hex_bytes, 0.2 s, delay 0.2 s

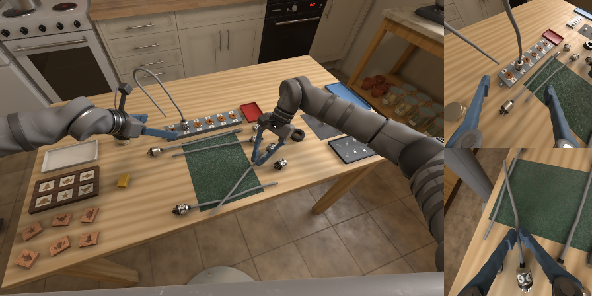R 125 580 396, -35 86 -36, -72 0 70, 6. L -214 492 471, 39 71 59, 83 1 -56, 124. Camera 619, 0 79 61, 100 0 0

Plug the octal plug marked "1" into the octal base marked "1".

7D382F85B81D7F27B7FFD800800800800800800000
